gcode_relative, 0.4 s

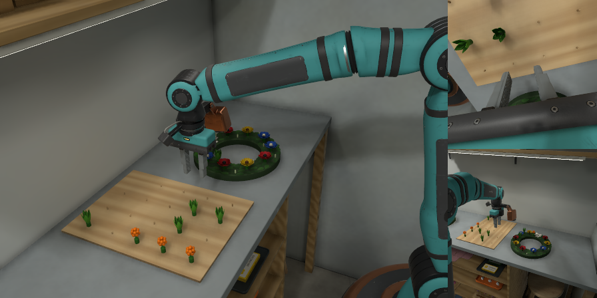R 654 250 102, 0 -1 -100, 99 16 0, 38. Camera 35 915 692, 53 -68 -51, -80 -60 -4

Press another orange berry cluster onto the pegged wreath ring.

G91 G1 X-28.8 Y92.6 Z-3.6 A0.2 B-0.2 C3.6 S38.2
